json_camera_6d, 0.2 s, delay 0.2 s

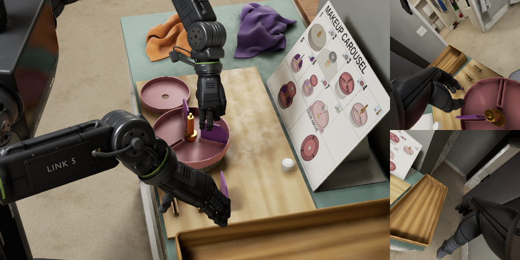R -3 131 1045, 0 71 70, 100 5 -5, 81, tips 13 -10 103, 18 89 104, 3 90 105, -11 90 102, -24 88 86. L 23 -20 1505, -1 71 70, -10 -70 71, 19, tips 12 -23 104, 20 -55 105, 5 -56 105, -8 -34 56, -18 -33 50. Base. Camera 1205, 0 -71 -70
{"right": {"position": [-0.003, 0.131, 1.045], "rotation": [0.077, -0.701, 0.709, 0.997, 0.055, -0.054], "gripper": 0.081, "thumb": [0.013, -0.010, 0.103], "index": [0.018, 0.089, 0.104], "middle": [0.003, 0.090, 0.105], "ring": [-0.011, 0.090, 0.102], "little": [-0.024, 0.088, 0.086]}, "left": {"position": [0.023, -0.020, 1.505], "rotation": [-0.994, 0.066, -0.082, -0.105, -0.699, 0.707], "gripper": 0.019, "thumb": [0.012, -0.023, 0.104], "index": [0.020, -0.055, 0.105], "middle": [0.005, -0.056, 0.105], "ring": [-0.008, -0.034, 0.056], "little": [-0.018, -0.033, 0.050]}, "base": [0.000, 0.000, 0.000]}

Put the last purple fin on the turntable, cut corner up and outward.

{"right": {"position": [-0.002, 0.132, 1.045], "rotation": [0.077, -0.702, 0.708, 0.997, 0.055, -0.054], "gripper": 0.081, "thumb": [0.013, -0.010, 0.103], "index": [0.018, 0.089, 0.104], "middle": [0.003, 0.090, 0.105], "ring": [-0.011, 0.090, 0.102], "little": [-0.024, 0.088, 0.086]}, "left": {"position": [0.032, 0.007, 1.491], "rotation": [-0.877, 0.330, -0.350, -0.481, -0.612, 0.628], "gripper": 0.019, "thumb": [0.012, -0.023, 0.104], "index": [0.020, -0.054, 0.105], "middle": [0.005, -0.056, 0.105], "ring": [-0.008, -0.034, 0.056], "little": [-0.018, -0.033, 0.049]}, "base": [0.000, 0.000, 0.000]}
